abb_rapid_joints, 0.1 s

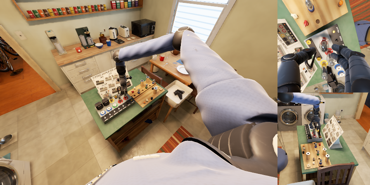R joints 93 24 -111 92 -70 2 -15, 804 -65 1037, -1 0 -100, -99 11 1, 47, tips 0 -36 176, 15 34 178, -15 34 178. Torso joints 921. Base. Head -17 49. Camera 150 -12 1736, 62 -20 -76, -29 -96 1
MoveAbsJ [93.1,23.8,-110.6,92.3,-70.4,2.0,-15.5], vmax, fine, tool0;
g_MoveTo 47.5;
Set_thumb [0.0,-35.8,176.2];
Set_index [15.2,34.1,178.2];
Set_middle [-15.2,34.4,178.1];
Set_torso [920.6];
Set_base [0.0,0.0,0.0];
Set_head [-16.9,48.5];

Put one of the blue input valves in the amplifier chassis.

MoveAbsJ [96.4,25.9,-112.1,92.9,-70.4,5.0,-17.2], vmax, fine, tool0;
g_MoveTo 47.8;
Set_index [15.2,33.4,178.1];
Set_middle [-15.2,35.3,178.0];
Set_torso [918.3];
